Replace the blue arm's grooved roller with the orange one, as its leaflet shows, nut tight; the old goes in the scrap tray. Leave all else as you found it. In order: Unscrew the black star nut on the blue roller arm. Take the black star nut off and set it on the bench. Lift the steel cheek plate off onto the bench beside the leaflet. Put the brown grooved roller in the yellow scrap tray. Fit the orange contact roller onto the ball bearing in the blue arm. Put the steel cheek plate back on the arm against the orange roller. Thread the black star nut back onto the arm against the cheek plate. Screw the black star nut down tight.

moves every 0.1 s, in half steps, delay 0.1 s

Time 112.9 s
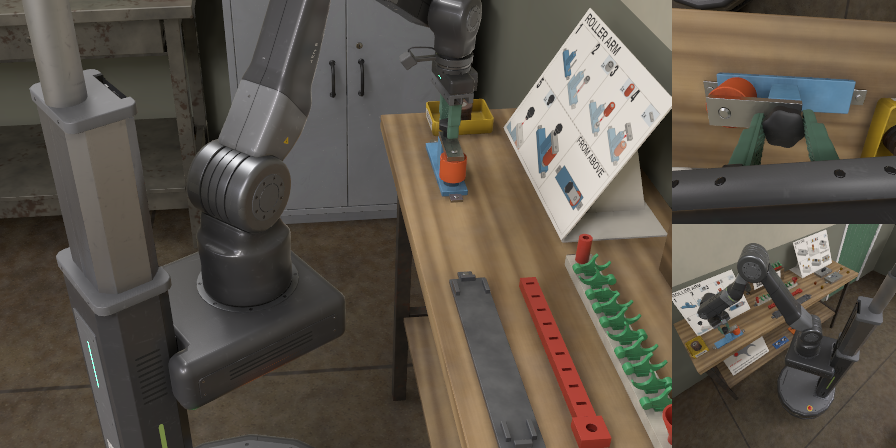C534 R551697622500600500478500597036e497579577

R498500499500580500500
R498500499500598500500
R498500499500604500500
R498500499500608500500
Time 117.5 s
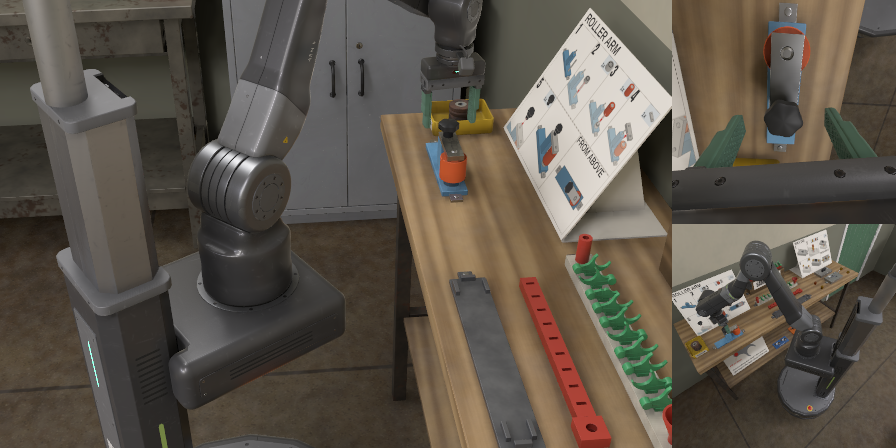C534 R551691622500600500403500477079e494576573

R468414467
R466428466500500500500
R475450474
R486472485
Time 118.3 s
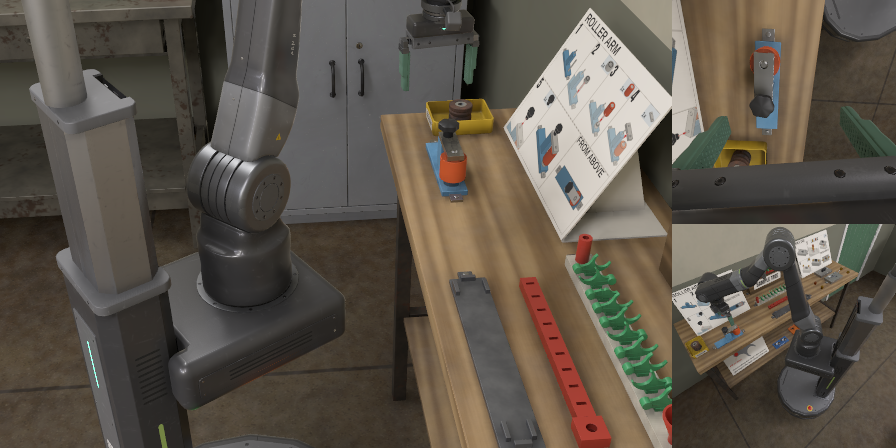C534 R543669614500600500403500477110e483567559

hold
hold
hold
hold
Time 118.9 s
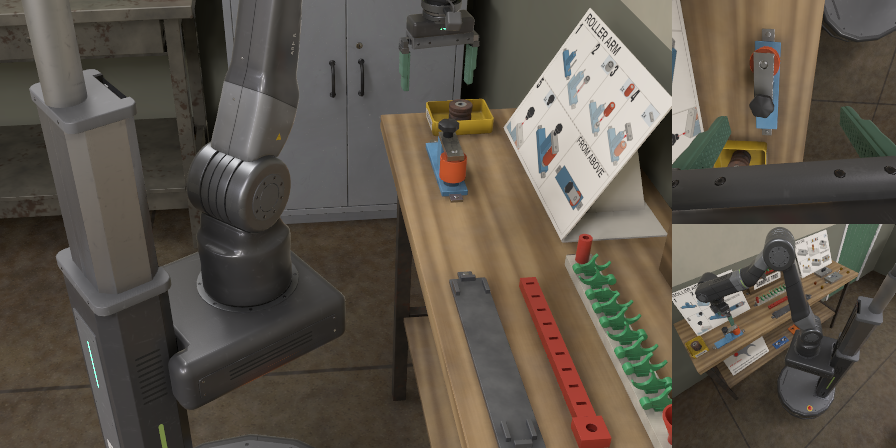C534 R543669614500600500403500477110e483567559

done
